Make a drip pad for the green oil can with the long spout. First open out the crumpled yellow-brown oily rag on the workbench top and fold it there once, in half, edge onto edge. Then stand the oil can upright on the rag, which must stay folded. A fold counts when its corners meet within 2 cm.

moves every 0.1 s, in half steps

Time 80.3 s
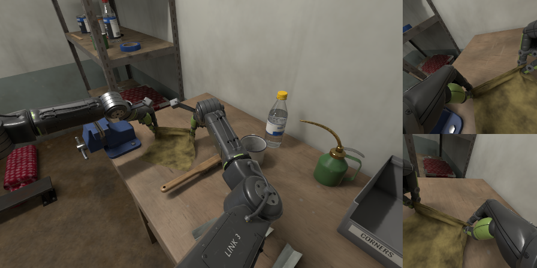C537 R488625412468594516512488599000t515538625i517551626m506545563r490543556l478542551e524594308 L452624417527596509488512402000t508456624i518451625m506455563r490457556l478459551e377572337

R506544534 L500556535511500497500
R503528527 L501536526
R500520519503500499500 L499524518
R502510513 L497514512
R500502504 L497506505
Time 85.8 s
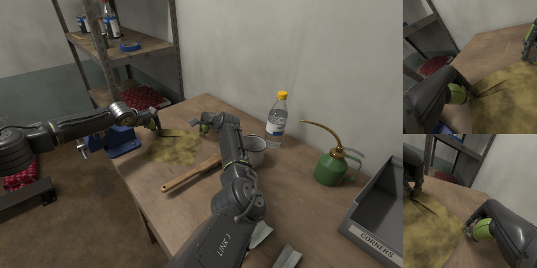C537 R496632422469591529487466593000t515537624i516556626m506543574r490540566l479539560e517598310 L453632424527595512488516402000t507458623i517451624m506456566r490458559l478460553e387580335

Lt508521500i497478500m500501509r500502508l501501505
L497498498t508520500i498479500m500500507r500501505l500501503
R498498496 Lt504515500i500493500m500500502l500500502
L498498499t502510500i500500501m500500501r500500502
Lr500500501l500500502
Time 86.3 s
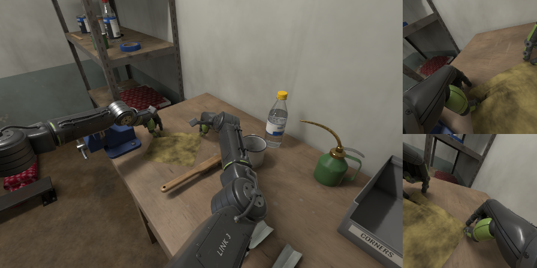C537 R496632422469591529487466593000t515537624i516556626m506543574r490540566l479539560e517598310 L452632425527595512488516402022t518480623i515429626m506457573r490460566l479461558e388580335

Lt499504500l500500502
Lt499502501
Lt498501501
R498492496t500495500i499505500 L497496494t498502501i500498500
R496476491t500485500i499515499 L495480488t497501501
R494460483498500499500e526484492 L494462483500500500500
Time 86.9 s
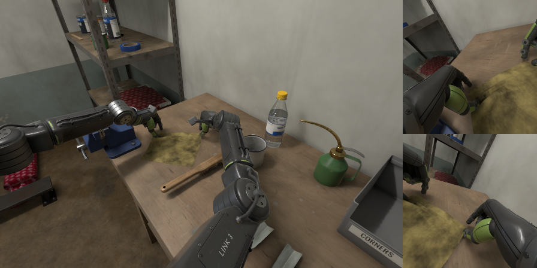C537 R495629421469591529487466593009t515529625i515564626m506544574r490540566l479539560e518597309 L452629424527595512488516402024t515482624i515429626m506457574r490460566l478461560e386579336

R488456470490506501500 L490456473497500501500t499498500
R484462460482514503500 L492462463493502500500t500497500
R480468456478518506500 L491466460490502501500t500497500
R480474456475518506500 L491472460487502502500e479474504
R480476456475518506500 L491474460487504502500
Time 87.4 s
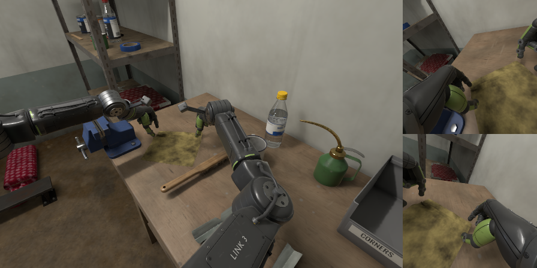C537 R492621410469594517501483599020t515523624i515571625m506544574r490540566l479539560e527592306 L451621414526596504487508401021t515478625i515428626m506457574r490460566l478461560e377572337

R481476454476518505500 L491474460488504500500t500499500
R483478458479516504500 L494478464490502501500
R484480465482514503500 L493480468492502502500
R486486473485510503500 L495484474493502500500
R491488481489508503500 L494488483493500500500
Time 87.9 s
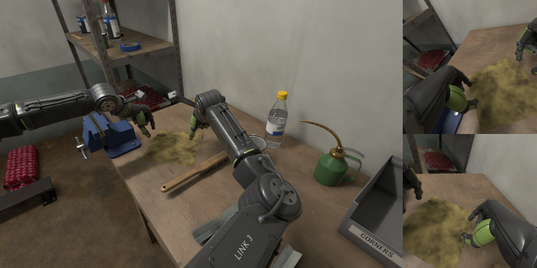C537 R488617401468595505514500599020t515522624i515571625m506544574r490540566l479539560e530589305 L450616406526597496485500401020t515478625i515428626m506457574r490460566l478461560e371568337

R494492487 L497492489
hold
hold
hold
R495518504500504500500t500504500i500496500 L500518507501504498500t500499500i500502500
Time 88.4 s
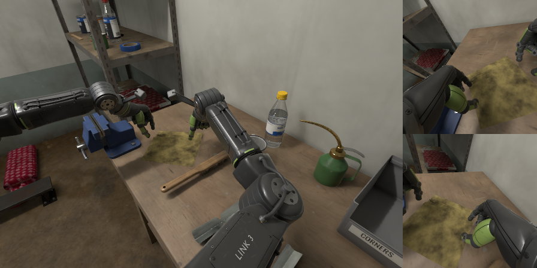C537 R488617400467594504516501599020t515523624i515571625m506544574r490540566l479539560e530588304 L450616406526597495485499401020t515478625i515428626m506457574r490460566l478461560e371568337

R493540508499506502500t500505499i500497500 L504540516501508498500t501494499i501507499r500500499l501500499
R491558511499508502500t500503500i500497500 L505558519500510500500t500496500i500504500r499500500l501500500
R494562510500508500500t500504500i500498500 L505560519500508500500t501492498i501508498r500500499l500500499
R494552506t501507499i501494499m500500498r500501498l500500498 L504550509t499501500i499500500r500500501l500500501
R498532499t500501500i500498500m499500500r499500500l500500499e495508501 L499532502503502499500t499501500
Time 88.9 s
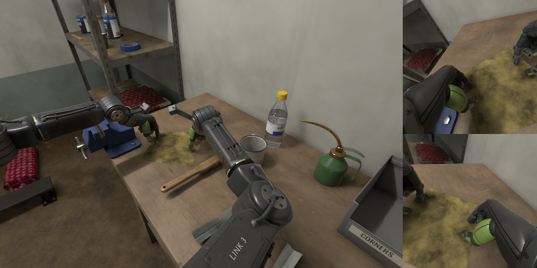C537 R487632403467594505521502598009t515530624i516565625m506543573r490540565l479539559e527595305 L452630410525596493478498402011t515472624i516435625m506457574r490460566l479461559e377577337

R498516496t500498500i500501500m500500501l500500501 L498516496
R498506496r500500501l500500501 L497506498
hold
R498498499
hold
Ri499500501
Rt500501500 L498498496
R497500498t500506499i500496499m500500498r500500499l500500499 L498500496
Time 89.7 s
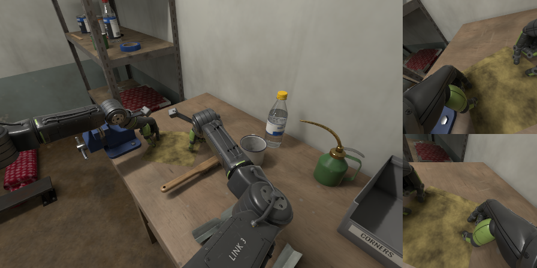C537 R487633402467594505521502598013t515527624i515567626m506543575r490540566l478539560e527595305 L451632410525597494478499402014t515474624i515433625m506457574r490460567l479461560e377578337

R498504499t500508499i500495499m500500497r500500497l501500497 L497504498
R498506499t500498500i500501500m499500500r500500501l501500500 L498506499
Ri500504501m500500501r500500501 L498506496i500499500
R498504496t499493501i499505501l500500502 L498506496
Rt499495501i499505501
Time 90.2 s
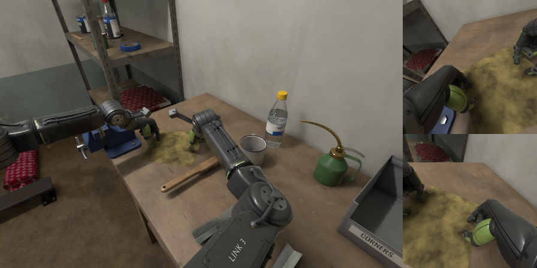C537 R487633402467594506521501598011t515528624i516565625m506543574r490540566l479539559e527595305 L451633410526596494478500402014t515474624i515433625m506457574r490460567l479461560e377579337

Rt499496501i499505501
Rt499496501i499506501 Lt501500501i500498501
Rt499496501
R498508499 L499508497497500501500
Ri499505501 L499508497495500501500i499498500
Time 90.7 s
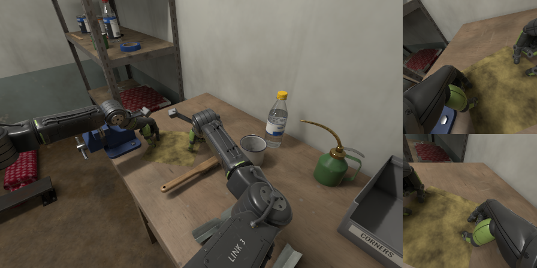C537 R486633402467594506521501598014t515526625i515567625m507544574r490540566l479539560e527595305 L451633410525596494478499402013t515474625i516434626m506457574r490460567l479461560e378579337

L499508497
Li499497500
Lt499500499
hold
Li499497501
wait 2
R499508497t499498500 L498508496500500500500i499496501
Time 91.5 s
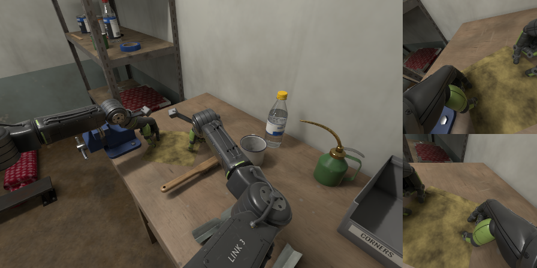C537 R486633402467594506521501598015t515526625i515567625m507544574r490540566l479539560e527595305 L451633410525596493478498402014t515474624i515434625m506457574r490460567l479461560e378579337

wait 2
L498508496499500502500
hold
Li499496501
hold
Rt499499500
Rt500504500i500497500 Lt500496500i500503500
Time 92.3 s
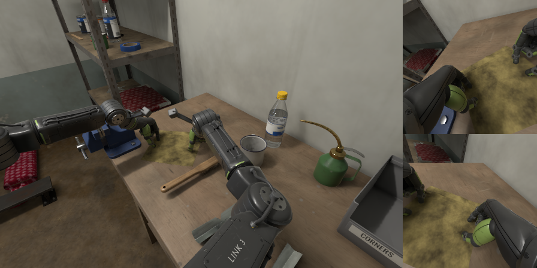C537 R486633402467594506521501598015t515526624i515567626m507544574r490540566l479539560e527595305 L451632410525597494478499402014t515474624i515433626m506457574r490460567l479461560e378579337

Rt500505500i500495500 Li500505500
R499510497 Li500506500
Rt500505500i501494500 Lt500496500i500506500
Rt500505500i501493500 Li501507500
Lt500497500i501507499
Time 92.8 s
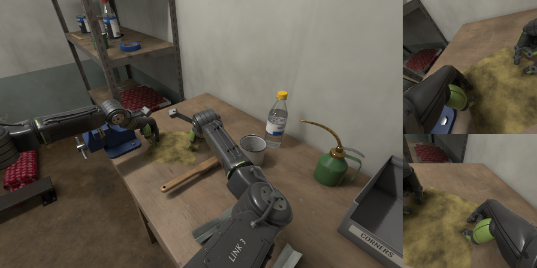C537 R487633403467594507521500598006t515533625i516563626m507544574r490540566l479539560e527595305 L451632410525597494478499402005t515468624i515440626m506457574r490460567l479461560e378579337

R497510494t499505500i500492499 Lt500497500i501507499
Rt500505500i501491499 L498508496t500497501i501506500
Rt500505500 Lt500496500
Rt500505500i501494500 Lt500496500i501505500
R498508499t499505500i500494499 Lt500494500i501506499
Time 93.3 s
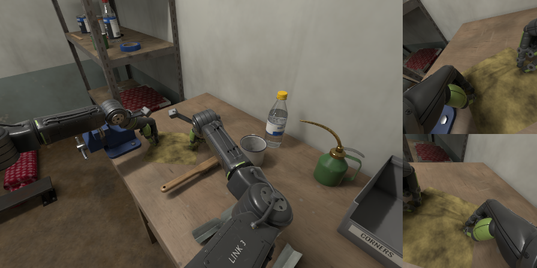C537 R487633402467594506521501598000t516538625i517554626m507544574r490540566l479539560e527595304 L451633410525597493478499402000t515464625i517448626m506457574r490460567l479461560e378579337

R497508501t499505500 L498510499i501506499
Rt499507499i501494498 Lt499494500
Rt499508499 L499510497t499492499
Rt500506498i501496499 Lt500491499
Rt500512495i501489496m500500499r500500499l500500499 L498510499t500491499
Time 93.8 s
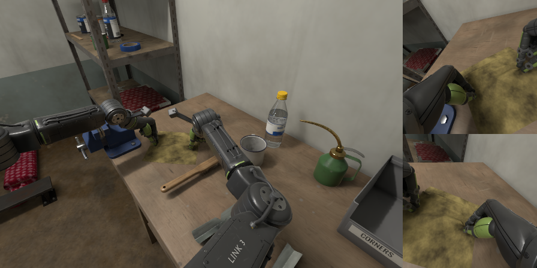C537 R487633402467594506521502598000t516539626i517553626m507544574r490540566l479539560e527595305 L451632410525596493478498402000t515462626i518451625m506457574r490460567l479461560e378579337

Rt501520492i503481493m500500497r500500497l500500497 L498508499t500492497i500506498r500500499l500500499
R498508499t502525490i504477490l501500497 Lt501484494i502514495m500500498r500500497l500500498
Rm500500497r500500497 Lt502475490i504521490m500500497l501500497
Rm500500497r500500497l501501497 Lt502473490i504522489m500500497r500500497
Rm500500497 Lm500500497r500500497l501499497
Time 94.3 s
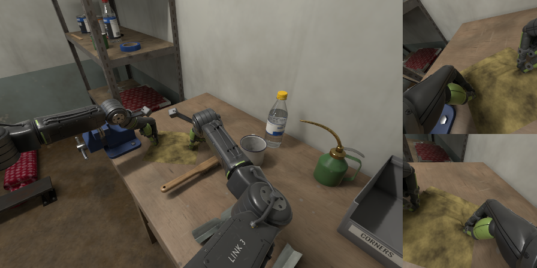C537 R487633402467594506521502598000t516538626i517551626m507544569r491540562l479540555e527595305 L452632410525596493478498402000t515460626i517452625m506457571r490460563l479461557e378579337

Rm500500497r500500497 Lm500500497r500500497
Rm500500497r500500497l500500498 Lm500500497r500500497l500500498
Rm500500497l500500498 Lm500500497r500500497l500500498
Rm500500497r499501497l500500498 Lm500500497l500500498
Rm500500497l500501498 L498498499500500500500i504521490
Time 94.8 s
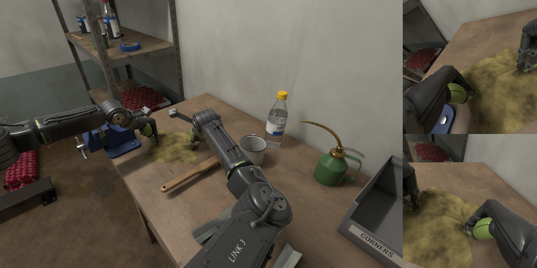C537 R487633402467594506521502598000t516538626i517551626m507544565r490541558l479540552e527595305 L452632410525596493478498402000t514460626i517452625m506456566r490460559l479460554e378579337

Rm500501498 L498490499501498498500t502483494i502512495m500500501r500500501l500500501
Rm500501498r500501499 L497484501500498496500t502501498i499494500m500500505r500500503l501501502
Rr500502499l500501499 L498490499500496493500t502513499i498482501m500501507r500501504l500501506
L501502498500496493500t501514499i498480501m500500506
L501512498500496496500i498487500m500500504r500500502
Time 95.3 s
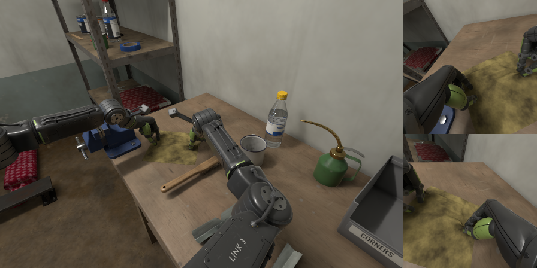C537 R487633402467594505521502598000t516538626i517551626m507545563r490543556l478542551e527595305 L452632410530595493481499402009t515470624i516434626m506457573r490461563l479461559e376579337

L498514499r500500502
L498510499
L497508498r500500502
Lr500499501
hold
Li499499500
hold
Lt500496500i500503500
hold
Lt500495500i500504500
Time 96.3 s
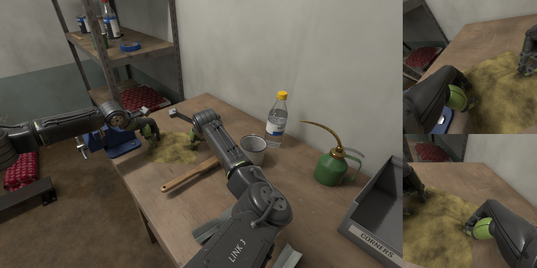C537 R487633402467594506521502598000t516538626i517551626m507545563r490543556l478542551e527595305 L452633410530595494481500402012t516472624i515434625m506457574r491460566l479461560e376580337

L498510499t499495500i500504500
Lt499495500i500504500
Lt499494500i500504500
Lt499493499i500505500
L498508499t499492499i500505500
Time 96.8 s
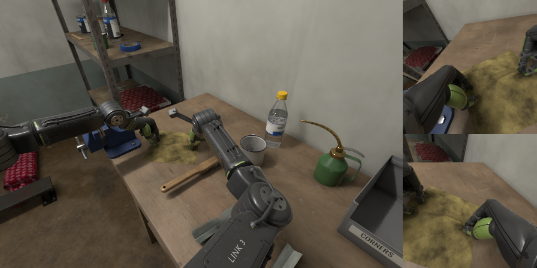C537 R487633402467594506521501598000t516538626i517551626m507545563r490543556l478542551e527595305 L452632410530595493481499402007t516470625i516440625m506457574r491460566l479461560e377580337

Lt499492499i500505500
L498508499t499493499i501505500
Lt499494499i501505500
Lt499493500i501505500
Lt499493499i501505499
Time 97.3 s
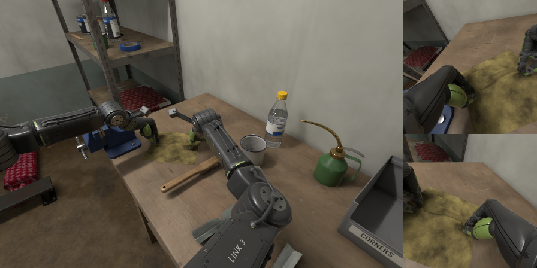C537 R487633402467594506521502598000t516538626i517551626m507545563r490543556l478542551e527595305 L452633410530595493481499402000t516465625i517447626m506457574r491460566l479461560e377580337

Lt499493499i501506498
Lt499490499
Lt498492499
Lt499493498i500504499
Lt500485494i502513496m500500498r500500498l500500498
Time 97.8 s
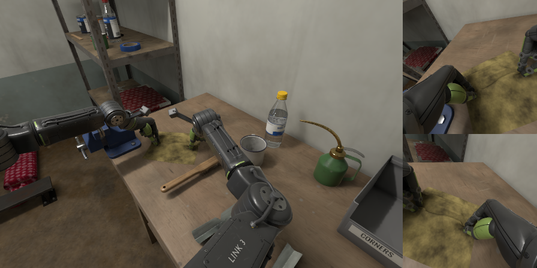C537 R487633402467594506521502598000t516538626i517551626m507545563r490543556l478542551e527595305 L452632410530595494481499402000t516462626i517447626m506457574r491460566l479461560e377580337

Lt501478491i503520492m500500497r500500497l501500497
Lt501475489i504522490m500500497
Lt501474490i503522490m500500497r500500497l501499497
Lt500472490i503522490m500500497r500500497
Lt501473490m500500497l500500498
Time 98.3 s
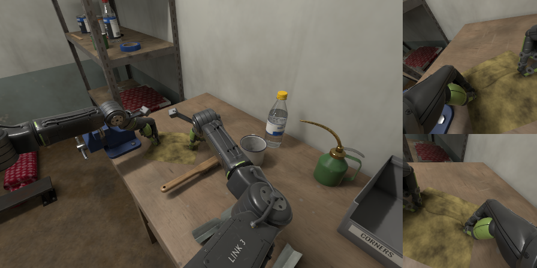C537 R487633402467594506521502598000t516538626i517551626m507545563r490543556l478542551e527595305 L452632410530595494481499402000t516462626i517449626m506457570r491460561l479460555e377580337

Lm500500497r499500497l500500498
Lm500500497l500500498
R498504499 L498506499500500500500m500500497r500499497l500499498
R499488502 L497488501499500497500m500500497r500499498l500499498
R500464507499498497500 L498466503500500496500
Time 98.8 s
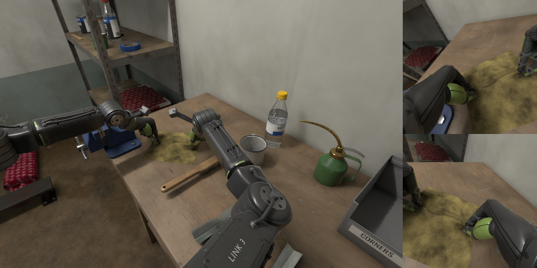C537 R487633402467594505521502598000t516538626i517551626m507545563r490543556l478542551e527595305 L452632410531595493481499402000t516461626i517448626m507457565r490459558l479459553e376580337

R502430513502496497500t501523491i503481492 L499432506501498491500t501476491i504521491m500499498r500499499l500499498
R504408514503496495500t501517494i502487495 L498410508500498488500t500483494i502515494
R507406523508496495500t500514495i501490496 L500406519506498490500t500485495i502512495r500499499l500499499
R511412532512496495500 L506414529511500493500m500499499r499499499
R513436533514498496500 L509436531512500495500
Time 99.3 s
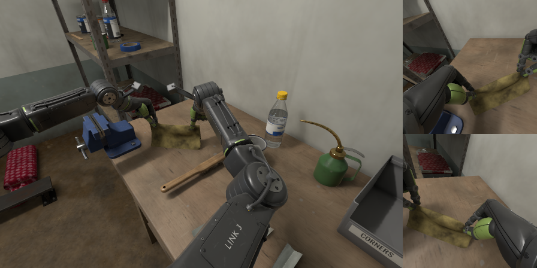C537 R489612409470595509517496598000t515538625i516552626m507545563r490543556l478542551e524585310 L453611416538592497482505402000t516460626i516447626m506455563r490458556l478458551e376572337

R510460527511500497500 L509460524511500497500r499499499
R504480514508500498500 L505480512
L501492503504500498500r500499500
hold
hold
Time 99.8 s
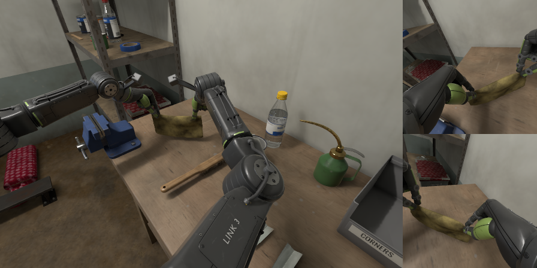C537 R491607413471595514517490598000t515538625i516552626m507545563r490543556l478542551e523583311 L455606420540592502482510402000t516460626i516447626m506455563r490457556l478458551e380571337

hold
R498498499
R499502495503502499500 L495502492503500499500
R496512486510502499500 L493510484508498498500e470502503
R493520473513500498500 L492520470513498498500e450504503
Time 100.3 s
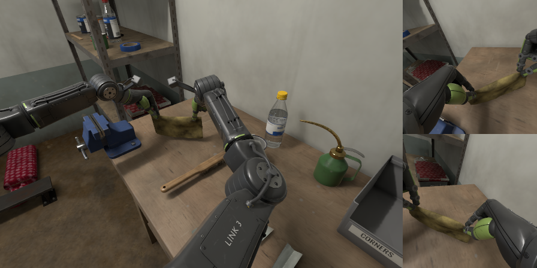C537 R490608412472594518518487598000t515538625i516552626m507545563r490543556l478542551e525585309 L454608419540591505483513402000t516460626i516447626m506455563r490457556l478458551e376571337

R490526454513498498500e541528462 L489524452513500498500e441508502
R487528443508500498500 L486528441508502498500
R487528439t501515495i502488496 L486528438
R486530441t501514496i502489496 L487532439
R489536445 L489538445
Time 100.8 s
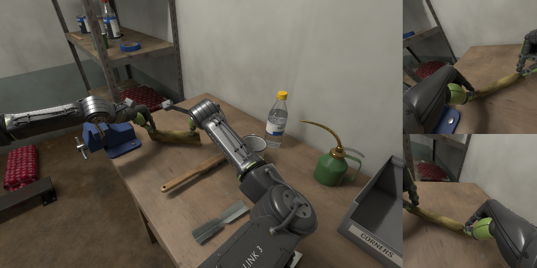C537 R488616399473593524518481597000t515538625i517552626m507545563r490543556l478542551e536592298 L452615405541590511483520403000t516460626i516447626m506455563r490457556l478458551e361574337

R490544450 L488544449e471518494
R491550455t501516496i502489496 L490548454
R490548457 L491546455
R489538459 L492540458
R490528462t501517495i502488496 L490530462
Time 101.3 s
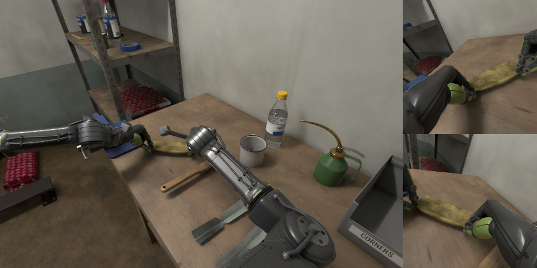C537 R486628387473593523518481597000t516538626i517551625m507545563r490543556l478542551e540599290 L450628393541590511483519403000t516460626i516447626m506455563r490457556l478458551e354581335

R492518467e511504481 L493518465
R493512473t500516495 L494510471
R494508478 L494506478
R496504484 L496504484
hold
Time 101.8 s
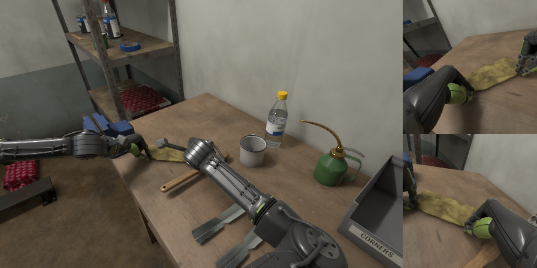C537 R485632380472593523518481597000t516539626i518552626m507545563r490543556l478542551e543600285 L449631386541590511483519403000t516460626i516447626m506455563r490457556l478458551e351584334

hold
R498498499 L498498499
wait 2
R497498494 L497498494t500486496
R496498491t500510497i500492497m500500502r500500502l500499501 L496498491t500491497i502509497m500500502r500501502l500501501
R497498489t499499498i498504499m500499507r500498506l501499503 L495498488t500502499i500498500m500503504r500503504l501501503
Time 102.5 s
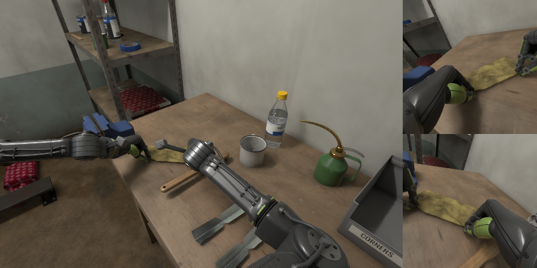C537 R484632379472593523518481597000t516539626i517553626m507545563r490543557l478541551e543600285 L448631385541590510483519403000t516460626i516446626m506455564r490458557l478459551e351584333

R497496489t499491498i497513500m500498508r500498505l501497506 L497498489t499510499i499490500m500501509r500502508l501503506
R497498489t500488498i498513499m500500506r500498507l500498505 L497498489t499512498i498488499m500500506r500501505l501502505
R497498489m500501504l500499503 L496498491t499511499i498489499m500500505r500500503l500501503
R497498489t500495500i500504500m500500502r500500504l500500502 L494498490t500505500i499495500m500500502r500500502l500500502
R497498489i500501500m500500503r500500502l501500502 L495498488m500500502r500500502
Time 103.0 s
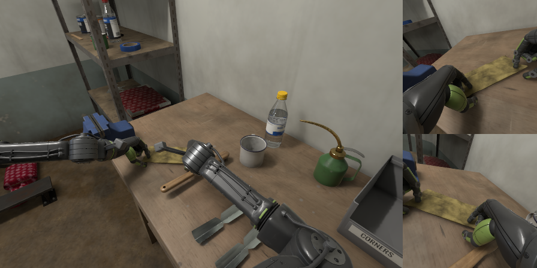C537 R484632376472593523518481597012t515528624i515566625m507544572r490540565l478539557e544600284 L448631382541590511483519403012t515472624i515434625m507457572r490460564l478461557e350585333

R495498488 L497498489m500500502r500500502
R496492491l500500502 L498492492r500500502l501500502e502494501
R498468499 L499468497e502478504
R499442506l500500501 L500442504e501462505
R499428509 L499430509e501458505
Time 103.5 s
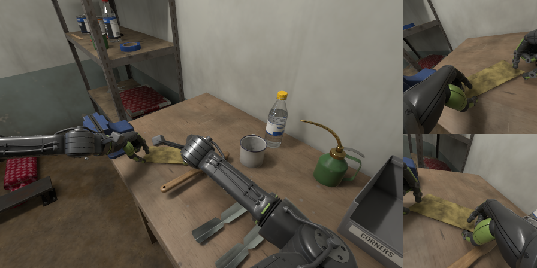C537 R484624376473593523518481597012t515528624i515566625m507544574r490540566l478539559e545597284 L448624382541590511483519403011t515472625i515434626m507457574r490460566l479461559e349580333

R499430509 L499432509e504460505
R500456504 L500456504
hold
hold
L498498499
R499494497t500493500i500507500
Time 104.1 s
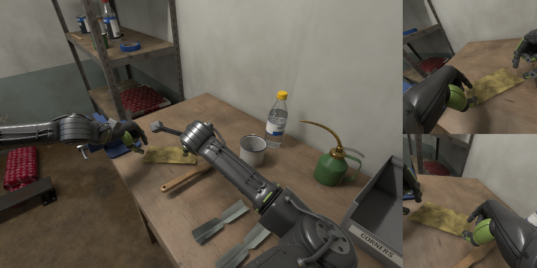C537 R484617377473593523518481597012t515528624i515566625m507544574r490540566l479539559e544594287 L448616383541590510483519403011t515472625i515434626m507457574r490460566l479461559e349575334

R512480495t500481500i500518500 L491494495
R528462491498502499500t500481500i500519500 L483488490
R545444487497506498500 L475480483
R556430484497506498500i500505500 L469478482
R564426482497506498500 L466476480
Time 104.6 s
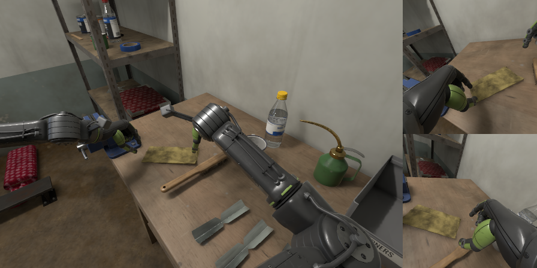C537 R496605375474594522521483596041t515509624i515585625m507544574r490540566l479539559e548588283 L443613380541590511483519403011t515472625i515434626m507457574r490460566l479461559e344573332

R567432481497506498500 L464476479
R571438482497506498500e520460474 L462474478500498500500
R578444481495508497500e517464475 L460472477497498501500
R585454478493510496500 L460470474496498500500
R586464476493510496500 L455468474496498500500
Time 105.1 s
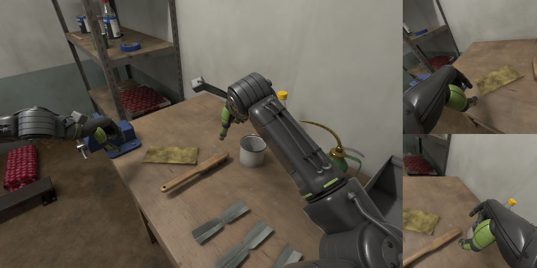C537 R517591370479596519528487595041t515508624i515585625m507544574r490540566l479539559e553579276 L433606374541591510485518403011t515472625i515434626m507457574r490460566l479461559e335570328

R588474477493510496500 L454468473495498501500
R589478478495510497500 L454466473495498501500e463474476
R592482478495510497500 L454468473495498501500
R592482478493510496500 L454468473495498501500
R592484478493510496500 L452468471493498500500
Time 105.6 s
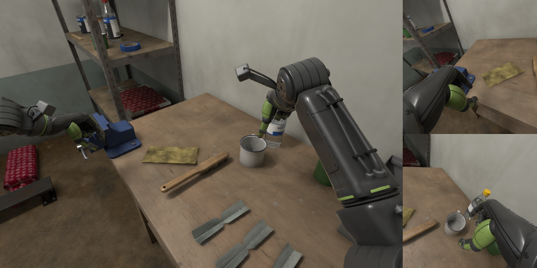C537 R542586365483597515536492593041t515508624i515585625m507544574r490540566l479539559e556576268 L421597367540591506487513402011t515472625i515434626m507457574r490460566l479461559e324565321

R591486480493512496500 L452466471493498500500
R592490482493512496500 L455468474495498501500
R594494483493510496500 L460472477
R594498486493510496500 L476482486497498501500
R592504489495510497500
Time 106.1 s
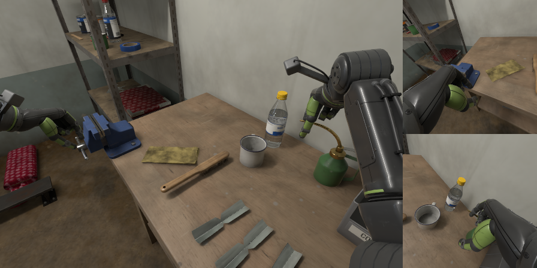C537 R568585361487599510545496589041t515508624i515585625m507544574r490540566l479539559e557574267 L412591361540592504489509401011t515472625i515434626m507457574r490460566l479461559e316562314

R594510495495510497500
R591512496493510496500e494488522
R578510497494508494500
R567508498496508495500
R552508498498506496500
